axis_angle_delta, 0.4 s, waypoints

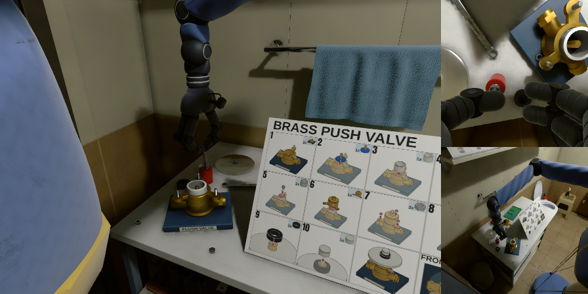R 730 57 934, -5 -1 -100, -95 32 5, 21, tips 0 -22 159, 15 21 160, -15 21 160. Camera 70 -281 1276, 84 36 -42, 37 -93 -4

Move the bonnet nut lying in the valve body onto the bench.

position: -0.9 -0.8 -0.6; rotation: -0.02 -0.03 -1.00 28.1; gripper: 2.1; thumb: 0.0 0.0 0.0; index: 0.0 0.0 0.0; middle: 0.0 0.0 0.0
